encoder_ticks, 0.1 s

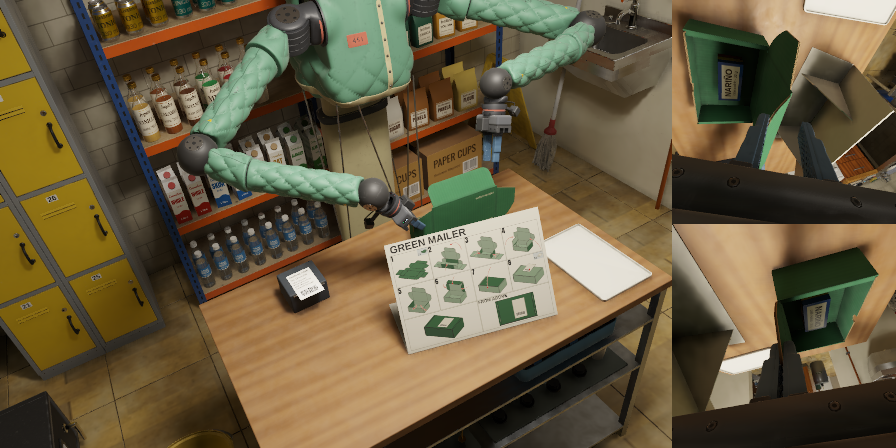R joints 67 52 -89 109 97 -47 -44, 695 -120 975, 0 62 -78, -100 1 2, 2. L joints 63 54 -74 129 57 -71 -17, 662 136 1094, 38 -29 -88, 92 5 38, 34. Torso joints 853. Base. Camera 1894 -667 2058, -76 19 -62, 35 92 -15
2805,2641,1034,3283,3150,1514,1553,2,2765,2662,1202,3511,2696,1244,1857,34,853,0,0,2048

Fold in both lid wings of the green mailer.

2804,2641,1036,3282,3154,1514,1550,0,2736,2708,1227,3432,2897,1347,1706,37,853,0,0,2048
